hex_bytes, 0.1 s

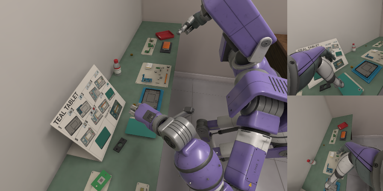R 172 384 815, -75 63 -17, 13 41 90, 72, tips 15 -12 123, 15 105 124, 7 43 74, -10 40 66. L 3 516 392, -3 86 51, 82 31 -48, 80, tips 15 0 125, 21 -96 126, 4 -96 125, -12 -96 122. Base. Camera 714, -2 72 69, 100 2 0

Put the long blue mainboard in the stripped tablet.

8008008008008008004098008008008008008008008008008008008007F97D08EF76F7309583717FF793814800822804800811800800800800800800800
